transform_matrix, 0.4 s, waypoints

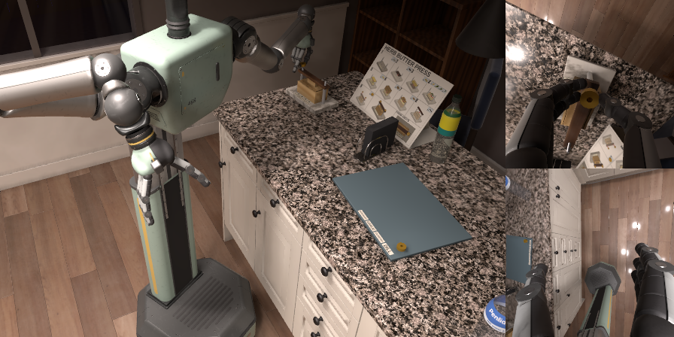R 379 -384 452, 43 8 -90, -38 -89 -26, 126, tips 0 -75 145, 23 74 147, 0 74 147, -23 74 147. L -27 864 157, 0 1 -100, 14 99 1, 24, tips 0 21 145, 23 -13 145, 0 -20 147, -23 -87 141. Base. Camera 980 -928 1187, -45 63 -63, 81 59 1
right matrix: 0.819 -0.384 0.426 0.379 -0.457 -0.886 0.082 -0.384 0.346 -0.262 -0.901 0.452; gripper: 0.126; thumb: 0.000 -0.075 0.145; index: 0.023 0.074 0.147; middle: 0.000 0.074 0.147; ring: -0.023 0.074 0.147
left matrix: -0.991 0.136 0.004 -0.027 0.136 0.991 0.008 0.864 -0.003 0.009 -1.000 0.157; gripper: 0.024; thumb: 0.000 0.021 0.145; index: 0.023 -0.013 0.145; middle: 0.000 -0.020 0.147; ring: -0.023 -0.087 0.141
base: 0.000 0.000 0.000

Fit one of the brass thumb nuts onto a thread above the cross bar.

right matrix: 0.820 -0.384 0.425 0.379 -0.458 -0.885 0.083 -0.384 0.345 -0.263 -0.901 0.452
left matrix: -0.991 0.136 0.006 -0.027 0.136 0.991 0.002 0.864 -0.005 0.002 -1.000 0.148; gripper: 0.009; thumb: 0.000 0.015 0.143; middle: 0.000 -0.011 0.144
